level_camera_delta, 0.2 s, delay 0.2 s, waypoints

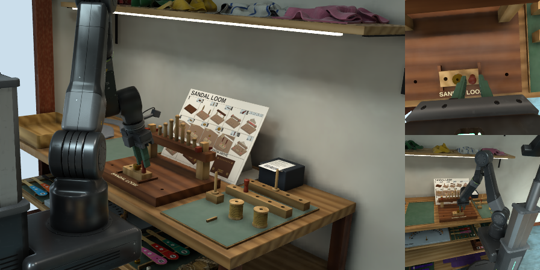R -171 532 1574, 21 96 17, 68 -1 -73, 28. Base. Camera 626, 1 26 96, 100 -5 0

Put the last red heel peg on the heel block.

R500480500500500500500 B500500500
